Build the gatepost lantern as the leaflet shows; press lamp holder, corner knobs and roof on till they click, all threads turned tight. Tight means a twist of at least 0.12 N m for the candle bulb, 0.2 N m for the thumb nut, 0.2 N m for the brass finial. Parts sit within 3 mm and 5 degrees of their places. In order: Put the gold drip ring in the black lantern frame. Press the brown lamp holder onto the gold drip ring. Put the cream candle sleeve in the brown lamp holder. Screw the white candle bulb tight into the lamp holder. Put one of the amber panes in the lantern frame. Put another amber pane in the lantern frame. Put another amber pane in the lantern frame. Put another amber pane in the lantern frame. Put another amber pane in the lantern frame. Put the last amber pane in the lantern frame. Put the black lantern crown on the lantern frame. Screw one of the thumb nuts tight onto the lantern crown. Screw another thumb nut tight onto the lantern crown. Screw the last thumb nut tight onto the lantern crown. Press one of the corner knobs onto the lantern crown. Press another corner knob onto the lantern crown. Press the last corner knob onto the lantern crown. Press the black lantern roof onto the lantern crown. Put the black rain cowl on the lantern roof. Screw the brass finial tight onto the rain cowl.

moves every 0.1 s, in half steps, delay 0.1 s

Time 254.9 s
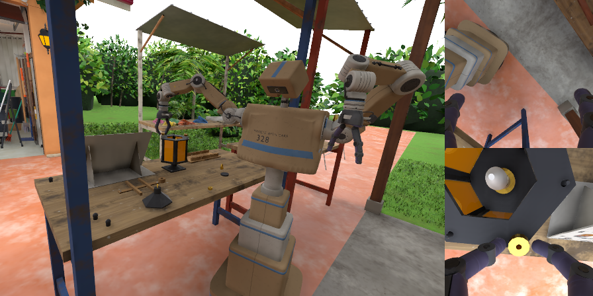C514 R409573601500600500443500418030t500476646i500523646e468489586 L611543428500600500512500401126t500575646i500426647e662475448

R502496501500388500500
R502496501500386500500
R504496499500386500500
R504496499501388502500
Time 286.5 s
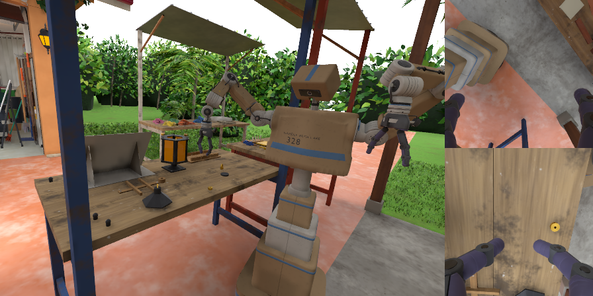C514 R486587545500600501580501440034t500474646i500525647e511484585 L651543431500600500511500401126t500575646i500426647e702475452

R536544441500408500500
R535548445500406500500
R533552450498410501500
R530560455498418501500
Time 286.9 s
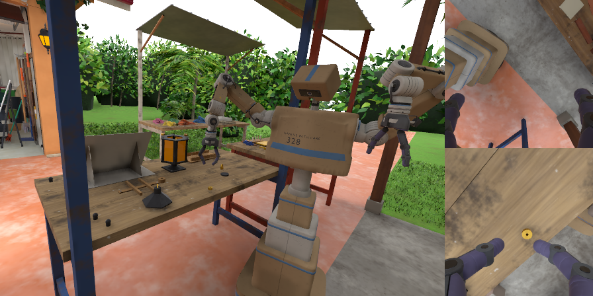C514 R493598532500600501600500505034t500474646i500525647e504487572 L651543431500600500511500401126t500575646i500426647e702475452

R525566462498430501500
R518564473498450501500
R511558485498470501500
R505544495498486501500
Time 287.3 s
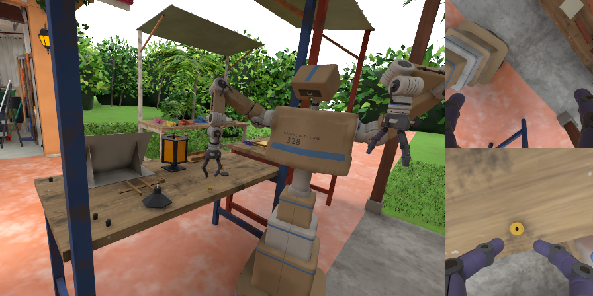C514 R498614525500600501586500551034t500474646i500525647e497497555 L651543431500600500511500401126t500575646i500426647e702475452

R502530499
R502514501
hold
hold
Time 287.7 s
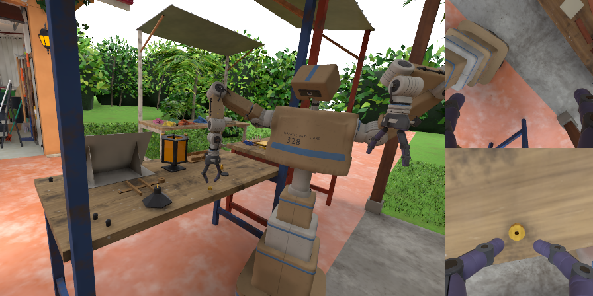C514 R498618524500600500585500552034t500474646i500525647e496501554 L651543431500600500511500401126t500575646i500426647e702475452

hold
R498512501
R496528499
R498536501
R500534500498500499500
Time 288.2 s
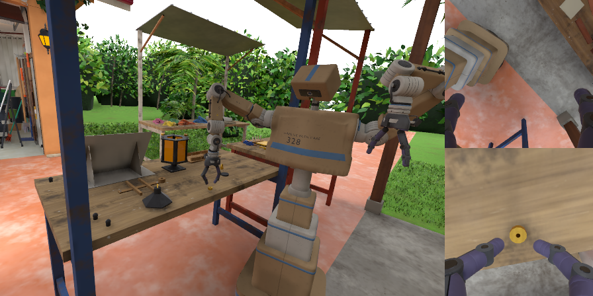C514 R497621524500600500585500552034t500474646i500525647e495503552 L651543431500600500511500401126t500575646i500426647e702475452

R502528501e494522485
R502518501
R502508501
hold
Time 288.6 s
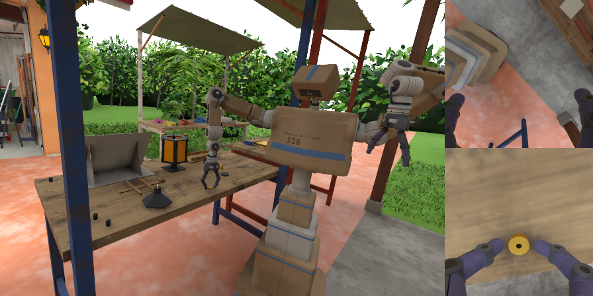C514 R497628524501600500585500552034t500474646i500525647e494508549 L651543431500600500511500401126t500575646i500426647e702475452

hold
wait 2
Rt500504500i500495500
hold
Rt500504500i500495500
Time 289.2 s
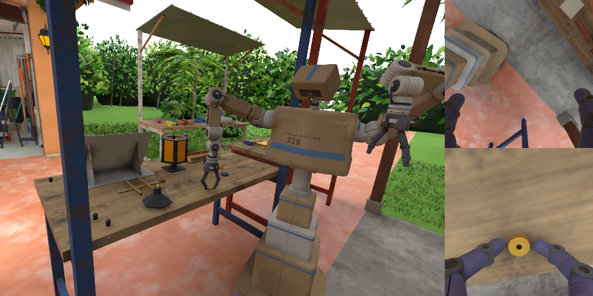C514 R497629524501600499585500552028t500477646i500522647e493508549 L651543431500600500511500401126t500575646i500426647e702475452

Rt500504500i500495500
Rt500504501i500495500
Rt500499501i500499500
Rt500504498i500492497
Rt500509496i500485494
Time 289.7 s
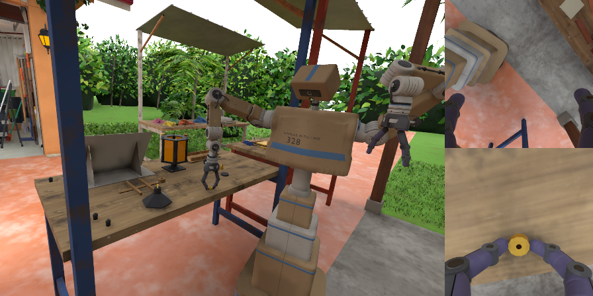C514 R497628524501600499585500552023t500479647i500519647e493508549 L651543431500600500511500401126t500575646i500426647e702475452

Rt500513495i500481492
hold
R502494501t500513495i500482493
R502492501t500511496i500485494
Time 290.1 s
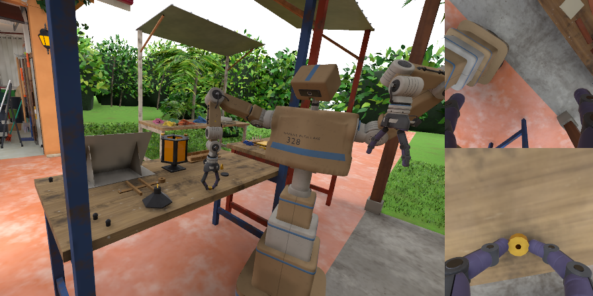C514 R497628524501600499585500552020t500481645i500517646e493508549 L651543431500600500511500401126t500575646i500426647e702475452

R501480502t500506498i500491497
R501460502t500505499i500492498
R494436510500494500500
R479418524501484502500
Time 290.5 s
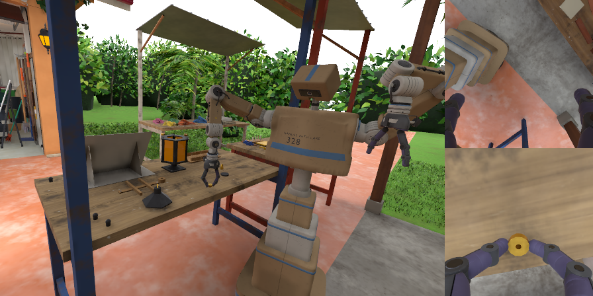C514 R497623524501600499585500553021t500480646i500518646e494505551 L651543431500600500511500401126t500575646i500426647e702475452

R462408537500470500500t500506498i500491497
R449410550502456499500t500508497i500489496
R439414559502446499500t500509496i500487495
R436420564502444499500t500510496i500485494
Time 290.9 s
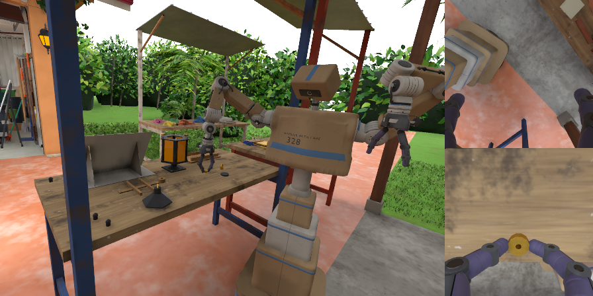C514 R488604533500600499569500572021t500481646i500518646e500492566 L651543431500600500511500401126t500575646i500426647e702475452

R432422565502442501500t500511496i500483494e534466543
R432424565502444501500t500512496i500481493e528474530
R432424565502444499500e523482525
R434424565502444499500i500482493e517484510
